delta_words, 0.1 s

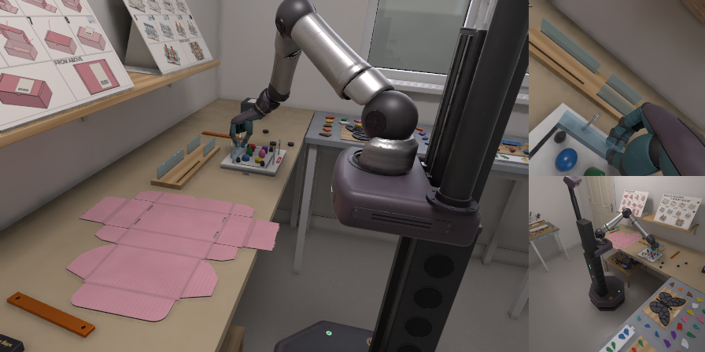R -55 456 1257, -5 100 -1, -98 -4 19, 1, tips 16 37 124, 24 53 125, 7 53 125, -10 43 56, -22 42 51. Base. Camera 1294, 3 42 91, 100 -7 0

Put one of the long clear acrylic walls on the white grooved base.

R right 1 down 1 near 1 tipaway 1 close 1t500514495i498494498m499491495r500500500l500500500 B500500500
